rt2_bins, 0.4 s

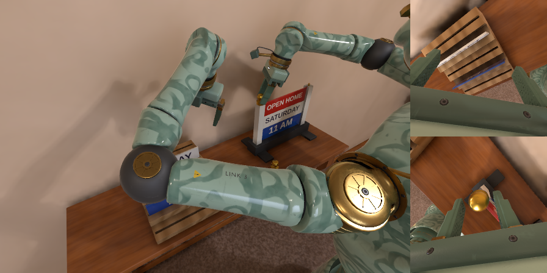R 570 68 256, 14 30 -94, 90 -43 0, 44. L 515 343 303, 33 8 -94, -63 -73 -28, 110. Base. Camera 1 511 638, 74 -27 -61, -40 -91 -8

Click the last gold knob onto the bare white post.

0 125 128 149 128 128 128 153 128 128 128 128 128 128 0 128 128 128
